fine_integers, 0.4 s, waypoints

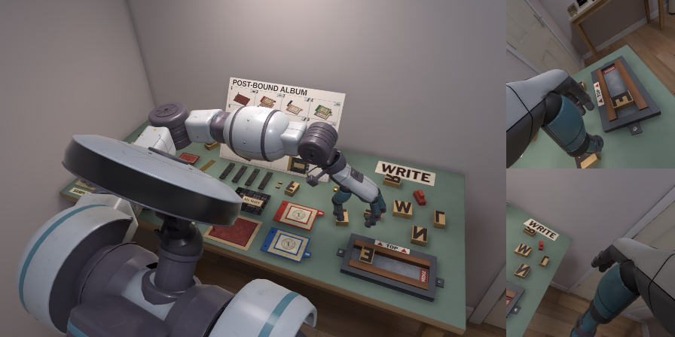R 605 -558 301, 0 0 -100, 100 0 0, 119, tips 21 -14 152, 30 130 154, 6 130 155. L 615 -193 83, 1 0 -100, -25 97 0, 54, tips 22 -21 153, 30 -95 155, 6 -95 155. Camera -74 -317 817, 65 42 -64, 50 -86 -6
60468,-55769,30055,-22217,-22209,-16,11900,2130,-1357,15191,2993,12957,15361,575,13025,15452,61522,-19261,8280,-4005,31079,-18,5385,2167,-2066,15292,2973,-9487,15451,580,-9496,15460

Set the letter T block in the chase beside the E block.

60453,-55817,30046,-22219,-22206,4,11900,2124,-1353,15192,2996,12954,15362,572,13022,15453,66052,-15041,6137,-6250,30796,-48,5395,2175,-2037,15293,2968,-9454,15447,584,-9502,15455
